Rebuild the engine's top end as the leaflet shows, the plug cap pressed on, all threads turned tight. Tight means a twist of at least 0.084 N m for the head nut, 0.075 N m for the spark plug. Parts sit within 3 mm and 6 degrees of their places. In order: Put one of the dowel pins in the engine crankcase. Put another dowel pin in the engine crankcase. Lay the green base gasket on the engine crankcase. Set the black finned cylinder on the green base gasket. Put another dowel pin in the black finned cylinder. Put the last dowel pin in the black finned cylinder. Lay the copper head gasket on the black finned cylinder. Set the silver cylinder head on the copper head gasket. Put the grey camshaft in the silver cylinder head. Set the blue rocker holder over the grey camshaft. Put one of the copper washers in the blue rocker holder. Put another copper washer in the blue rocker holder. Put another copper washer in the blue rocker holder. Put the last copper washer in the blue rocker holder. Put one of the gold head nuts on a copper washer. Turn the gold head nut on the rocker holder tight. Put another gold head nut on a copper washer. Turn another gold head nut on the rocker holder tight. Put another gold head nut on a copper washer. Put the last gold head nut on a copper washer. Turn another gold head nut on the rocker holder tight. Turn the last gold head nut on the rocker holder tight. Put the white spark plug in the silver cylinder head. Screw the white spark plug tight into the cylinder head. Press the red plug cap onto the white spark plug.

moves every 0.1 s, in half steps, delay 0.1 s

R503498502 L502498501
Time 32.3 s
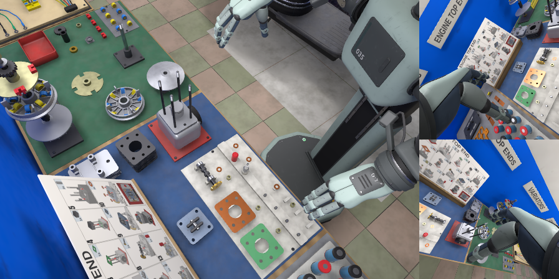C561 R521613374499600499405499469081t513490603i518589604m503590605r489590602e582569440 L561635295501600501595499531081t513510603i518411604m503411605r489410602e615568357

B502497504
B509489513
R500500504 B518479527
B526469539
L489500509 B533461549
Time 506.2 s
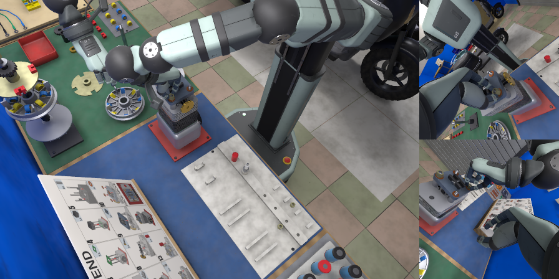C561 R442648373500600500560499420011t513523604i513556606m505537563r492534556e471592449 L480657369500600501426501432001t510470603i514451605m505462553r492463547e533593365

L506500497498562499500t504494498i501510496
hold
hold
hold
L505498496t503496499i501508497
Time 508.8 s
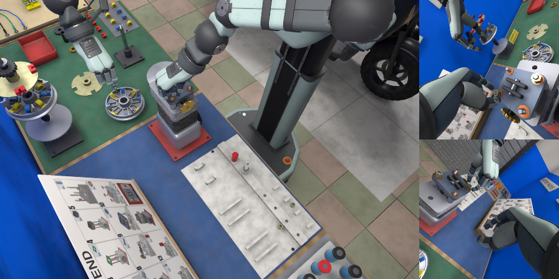C561 R442648373500600500560500420011t513523604i513556606m505537563r492534556e471593448 L481656368501600500594499535010t512476604i512444606m505464559r492466555e558575350

hold
L505504498500500500500m500500502
Lm500500502
L504498502
Lt500499500i500504499
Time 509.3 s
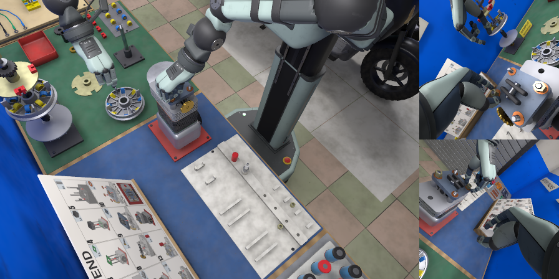C561 R442648372500600500560500420011t513523604i513556606m505537563r492534556e471593448 L481658368501600500590499544010t512477604i512444606m505464561r492466555e555575353

Lt501496501i501507500
hold
Lt500496500
Lt500498499i500504499
Lt500494498i501508497r500500499
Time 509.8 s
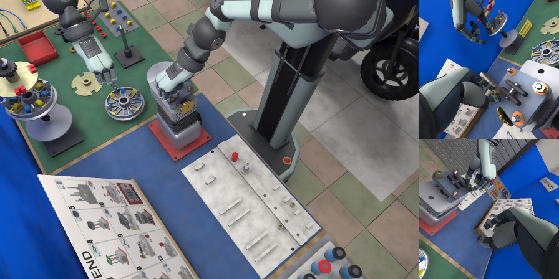C561 R442648373500600500560500420011t513523604i513556606m505537563r492534556e471593448 L481658368501600500590499544005t513474605i513449606m505464562r492466555e555575353

Lt501490497i502512496m500500497r500500497
Lt501488496i502513495
hold
Lm500500497r500500498
Lr500500498
Lm500500497r500500498
L504498502500502500500
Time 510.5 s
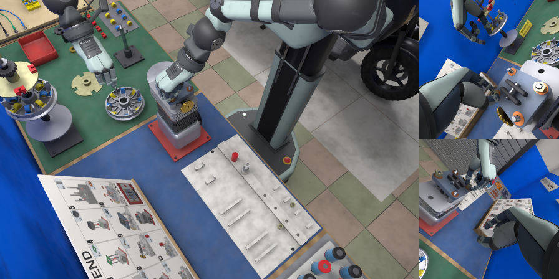C561 R442648373500600500560500420011t513523604i513556606m505537563r492534556e471593449 L481658368501600500590499544003t513473604i513451605m505463558r492466551e555575353

L502498501500512500500m500500497r500500498
L502498501500526500500
L504498502500558500500
L504500500500588500500t501489497m500499498r500499498e548538435
L504500500502602501500
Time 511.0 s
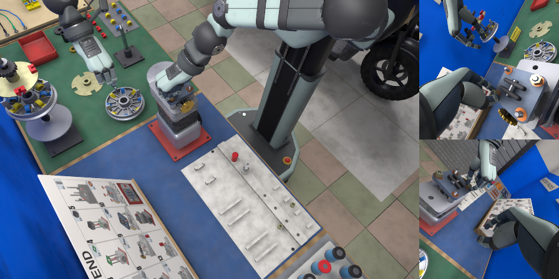C561 R442648373500600500560500420011t513523604i513556606m505537563r492534556e471593449 L480658369501600500597499523003t512473604i513451605m505463554r492466549e560576348

L503498499500606500500
L503500499500606500500
L502500501500604500500r499499499
L502500501500604500500
L503500499500606500500
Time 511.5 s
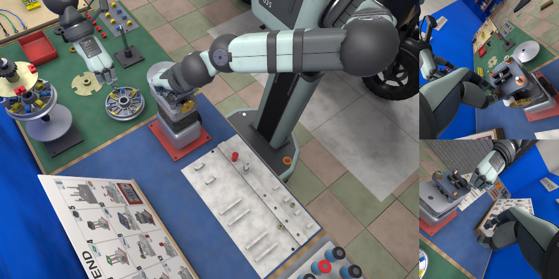C561 R442648373500600500560500420011t513523604i513556606m505537563r492534556e471593449 L481658369500600500574500433003t513472604i513451605m505462553r492465547e563584340

L503500499500606500500
L504500502498606499500
L507500504498606499500
L512502504499606497500t500494498
L514502503496606498500
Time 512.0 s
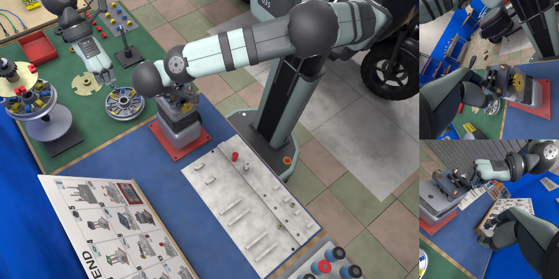C561 R441648373501600500560500420011t513523604i513556606m505537563r492534556e471592449 L479658368499600501486501401000t513469603i513452605m505462553r491464546e544588353

L513500500496606498500
L510500498498604499500t502494498
L506500497498598499500e458538564
L505500496498562499500
L505498496498522499500t505494498
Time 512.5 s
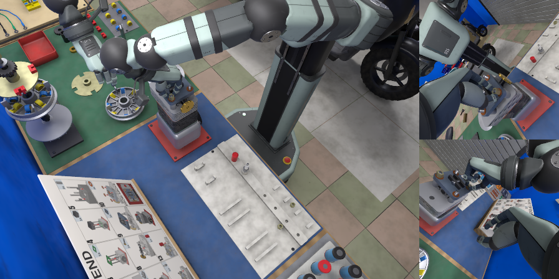C561 R442648373500600500560500420011t513523604i513556606m505537563r492534556e471593449 L480658369500600501411501455000t510469603i513451605m505462553r491464546e529596371

L505500494
hold
Lt503495499i501509497
L505498494t501498500i500503499
L505496494t500501500i500499500
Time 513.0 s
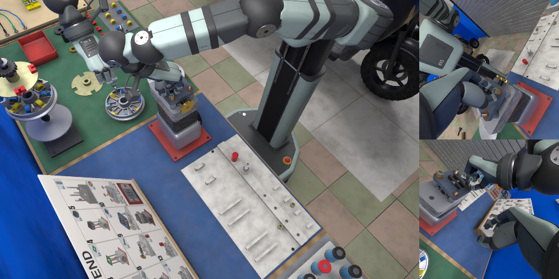C561 R442648373500600500560499420011t513523604i513556606m505537563r492534556e471593448 L480658369501600501407501464000t511469603i513451605m505462553r491464546e528597373

L505492496
L504488497497490501500t501501500
L504490500497454501500t501501500i500501500
L504494500500414500500t501503500i500500499
L504498500500394500500t500503500i500499499
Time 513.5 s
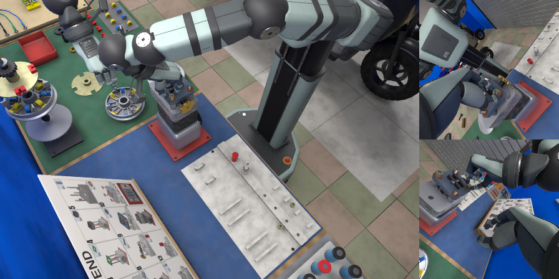C561 R442648373500600500560500420011t513523604i513556606m505537563r492534556e471593448 L480656369500600500417500444004t511471603i513448606m505462553r491464546e530596371

L505500498500390500500t500502500
L505498498500392500500
L504498500500392500500i500499500m500500501r500500501
L504498502500392500500i500499500
L504498502500392500500e579496431
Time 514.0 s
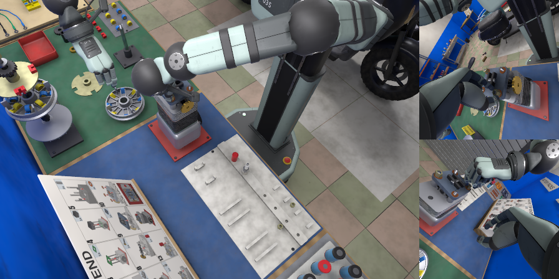C561 R442648373500600500560500420011t513523604i513556606m505537563r492534556e471592449 L481656368501600500504500400006t511473603i513447605m505462553r491464547e546586352

L501498503499392502500i499497501m500500501
L499500502499392502500
L499500502500392500500t501501500m500501502r500501502
L501498503500392500500t501502501m500501503r501502505e524490492
L501498503499392502500t501503501r501502505
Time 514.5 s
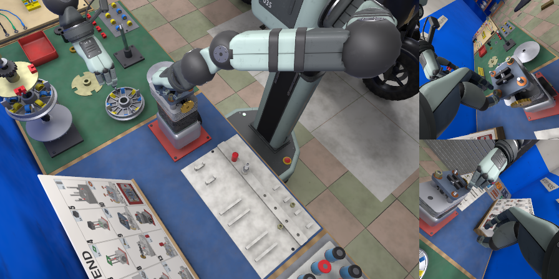C561 R442648372500600500560500420011t513523604i513556606m505537563r492534556e471593449 L481656368501600500586499450008t511474603i512444606m505463555r491465548e565584339

L499498502499392502500m500502504r500501505
L499498502500392500500m500500505
L498498504500400500500r500500502
L500504504499436502500m500499503
L501512503r500500501
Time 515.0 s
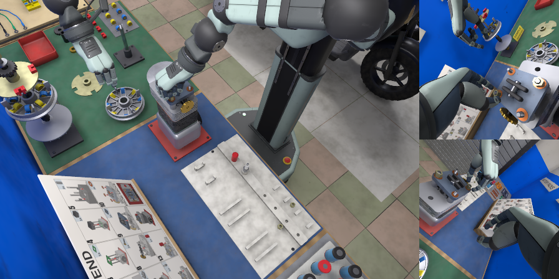C561 R442648373500600500560500420011t513523604i513556606m505537563r492534556e471593448 L481656369501600500592499540010t512476604i512444606m506464561r491466554e558576349

L503512499500496500500
hold
hold
L504498502
Lt501499500i501504500
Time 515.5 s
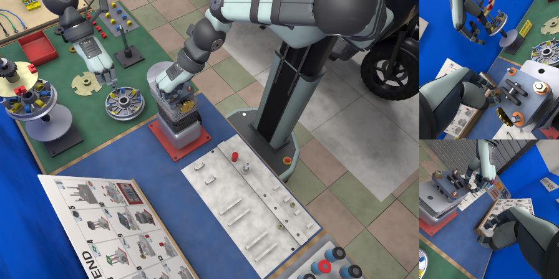C561 R442648372500600500560500420011t513523604i513556606m505537563r492534556e471593448 L481658368500600500590499544010t512476604i512444606m506464562r491466555e555576352

L504498502t501495500i501507500
Li501507500
Lt500496500i501507499
Lt500496499i501507498
Lt501484495i503518493m500500498r500500498
Lt503474488i505527486m500500497
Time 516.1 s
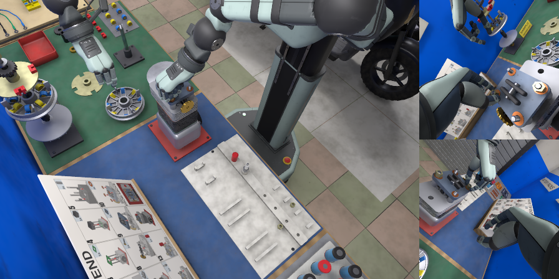C561 R442648373500600500560500420011t513523604i513556606m505537563r492534556e471593448 L481658369500600500590499544004t513474605i513450606m506464562r491466555e555575352

L504498500500510500500t504471486i506529484r500500497e506512485
L504498500500528500500t504471486i505529484m500500497
L504498500500554500500i506529484r500500498
L504498500500578500500m500500497r500500498
L504500500500590500500r500500498
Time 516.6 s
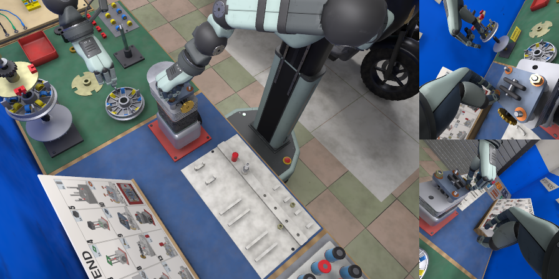C561 R442648373500600500560500420011t513523604i513556606m505537563r492534556e471593449 L481658369501600500597499524001t512471604i514452605m506464558r491466552e559578346

L504500500500594500500
L503498499500594500500m500500498r500499498
L503500499500594500500e488528489
L503500499500594500500
L503500499501592498500m500499498r500499498
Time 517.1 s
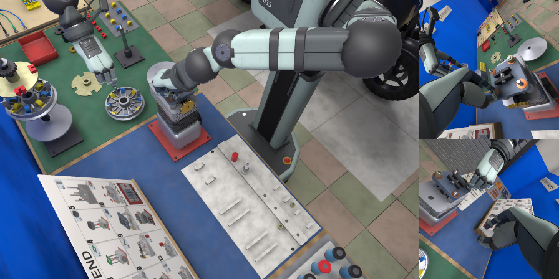C561 R442648373500600500560500420011t513523604i513556606m505537563r492534556e471593449 L481658369500600500582499443001t512471604i513451605m506464555r491466549e564585338

L503500499501592498500
L503500499500592500500
L506500501500582500500
L509500505501566498500
L512500504499538497500t494475487r500499500
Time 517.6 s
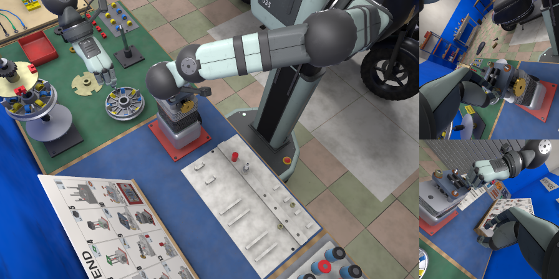C561 R442648373500600500560500420011t513523604i513556606m505537563r492534556e471593449 L480658368499600500514500401000t520469604i513451606m506462553r491465547e550586347

hold
hold
Lt490475488i506530483
L514500503499502497500
hold
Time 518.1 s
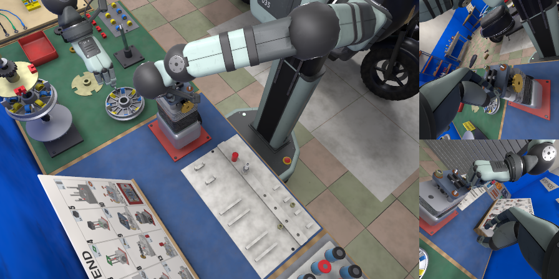C561 R442648373500600500560500420011t513523604i513556606m505537563r492534556e471592449 L479658368499600501498501400000t522468603i513451606m506463553r491464547e546587351

L514500503t489475487i506531482
L516500504
Lt502478489
Lt507492496i505523485
R512496495501500503500 Lt508493497
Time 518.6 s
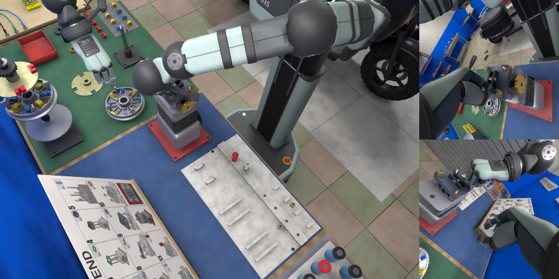C561 R441648374501600499560499420011t513523604i513556606m505537563r492534556e471592449 L479658370500600501496501400000t507453596i515459603m506462553r491464547e546587351

hold
Li505521486
Lt508493497
L517500489t507500500i503514492m500500502r500501502
Lt504513505i500498499m500501503r500501504
L516500490t503522506i499487502m500501508r500502507
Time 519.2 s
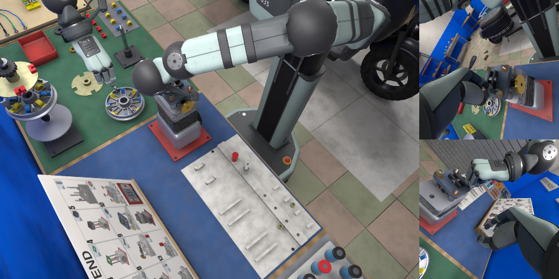C561 R441648373500600500560500420011t513523604i513556606m505537563r492534556e471592449 L479658370499600501496501400000t507453597i514458604m506462553r491464547e546587351

L515498492t503522506i499486502m500501505r500502506
L516490499t504517504i499488502r500501504
L514478507i500492501m499500502r500500502
L512470511t502503501i500494500
L509470509t501500500
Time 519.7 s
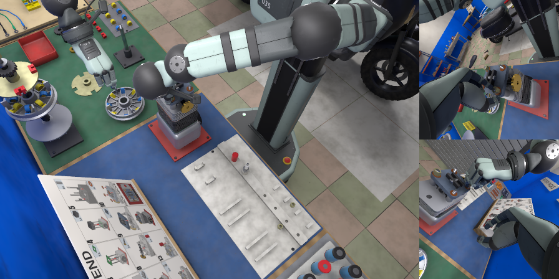C561 R442648372500600500560500420011t513523604i513556606m505537563r492534556e471592449 L480656367500600501497501400011t511477604i512444606m506463560r491466555e547586351

L503482504i500501500m500500502
Li500503500
Li500504500
hold
hold
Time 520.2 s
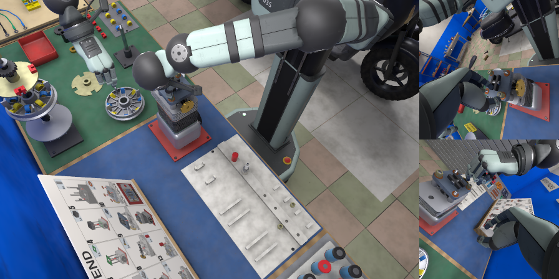C561 R442648373500600500560500420011t513523604i513556606m505537563r492534556e471592448 L481652368501600500497500400012t512477604i513442606m505463562r491466555e547585352

hold
L505496503t500500501
L506498501
hold
hold
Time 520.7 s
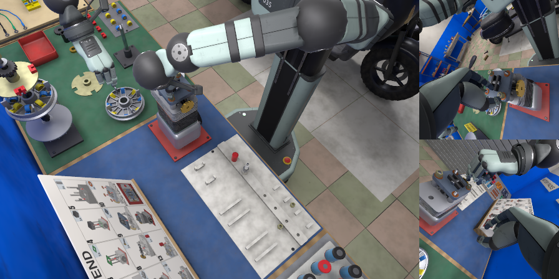C561 R442648373500600500560500420011t513523604i513556606m505537563r492534556e471592449 L481652369501600500497500400011t512477604i513444606m505463562r491466555e548584352

hold
hold
L504498502500458500500
L502498501500418500500
L505498498500402500500e571504442
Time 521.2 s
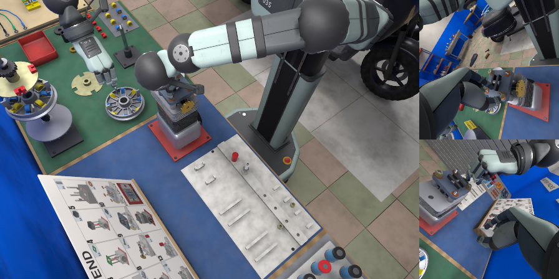C561 R442648373500600500560500420011t513523604i513556606m505537563r492534556e471592449 L481652369501600500509500400011t512477605i513444606m505463562r491466555e550584349

L505498498499402502500
L503498499499402502500
L501496503500402500500
L500498504500402500500
L498498504499402502500e497480514
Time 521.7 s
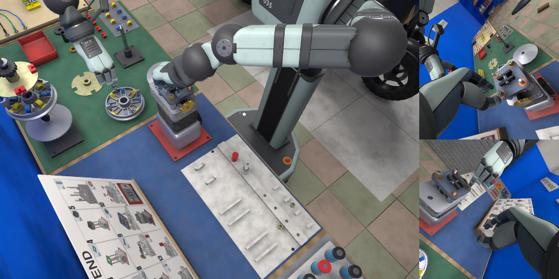C561 R443648372500600500560500420011t513523604i513556606m505537563r492534556e471592449 L482652368501600500584499446011t512477605i513444606m505463562r491466555e567582339

L498498504499402502500
L501498503500408500500
L501498503499442502500
L499498502499478502500
hold
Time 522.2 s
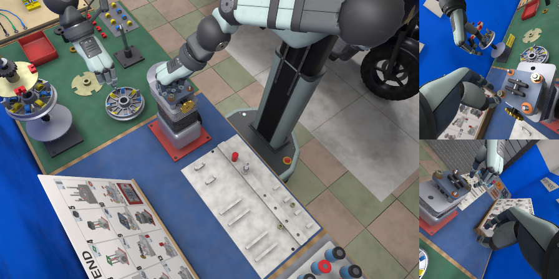C561 R442648373500600500560500420011t513523604i513556606m505537563r492534556e471592448 L481652369500600500598500522011t512477605i513444606m505463562r491466555e563575347

L504498497
L504500500
L503512504
L500524504
L500526504
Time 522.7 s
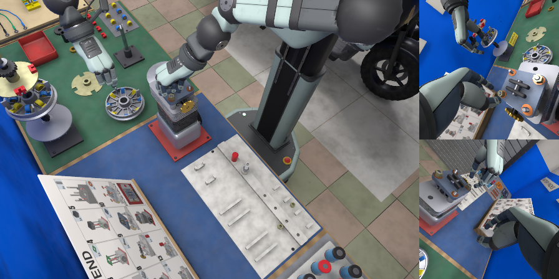C561 R442648372500600500560500420011t513523604i513556606m505537563r492534556e471592448 L481653368500600500597500524011t512477605i513444606m505463562r491466555e562575347

L501524503
hold
L504504500
hold
hold
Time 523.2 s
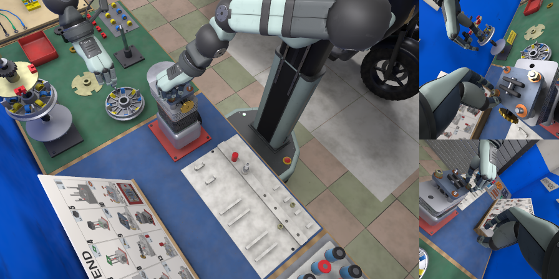C561 R442648373500600500560500420011t513523604i513556606m505537563r492534556e471592448 L481658369500600500597500524011t512477605i513444606m505463562r491466555e560577346

hold
hold
L500500500
L498500499
hold
hold
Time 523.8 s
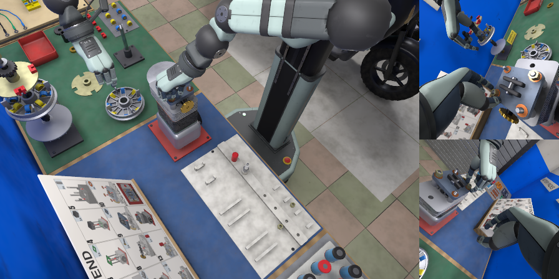C561 R442648373500600500560500420011t513523604i513556606m505537563r492534556e471592449 L481658368500600500597500524011t512477605i513444606m505463562r491466555e560578346

hold
Lt500496500i500506500
Lt500494500i500508500
Li501508500
Lt500494499i501508499
Lt501495498i501508498
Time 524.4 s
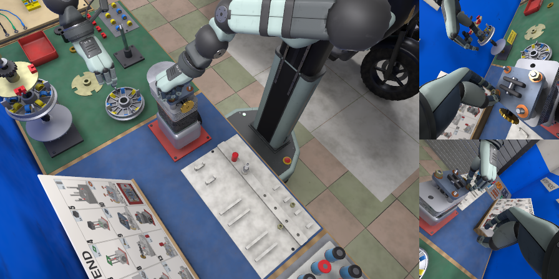C561 R442648373500600500560500420011t513523604i513556606m505537563r492534556e471592448 L481658368500600500597500524004t512473605i513450607m505463562r491466555e560578346

Lt502483494i503518493m500500498r500500498
Lt504473488i506528485m500500497
Lt504470485i507531482r500500497
Lt504469485m500500497
Lr500500498
Lm500500497r500500498
Lr500500498
L504498502500506500500
L504498502500516500500m500500498r500499498
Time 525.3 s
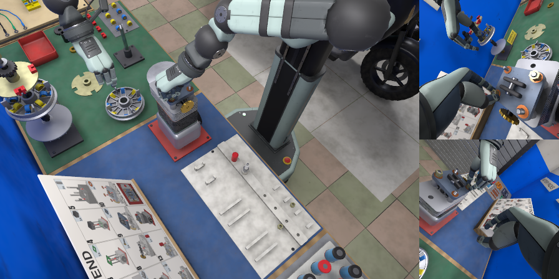C561 R442648373500600500560500420011t513523604i513556606m505537563r492534556e471592449 L480658368500600500597500524001t512472604i513453606m505463557r491466551e560578346

L504498502500528500500e513520475
L504498502500538500500
L504498502500536500500m500500498r500499498
L504498502500520500500
hold
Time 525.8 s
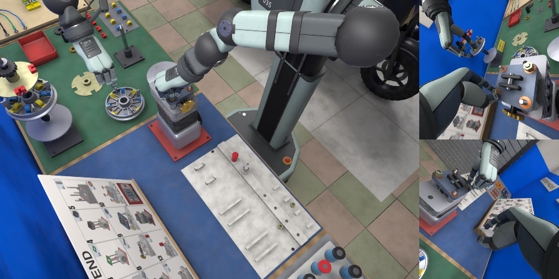C561 R442648372500600500560500420011t513523604i513556606m505537563r492534556e471592449 L481658368500600500600500499001t515471604i513453606m505463555r491465548e564581341

hold
hold
L503498504501538498500
L503498504501568498500
L504498502502552501500
